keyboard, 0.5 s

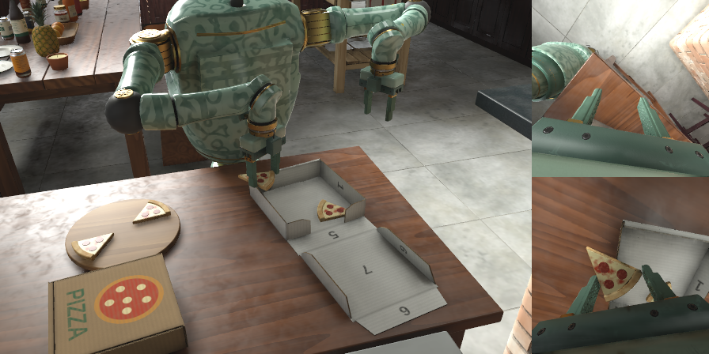R -23 613 1002, 0 100 1, 68 -1 74, 69. L 298 564 1240, 1 100 1, 70 1 -72, 60. Base. Camera 718, -2 53 85, 100 3 0

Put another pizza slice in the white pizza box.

R> d50 f20 w50 q6 x1
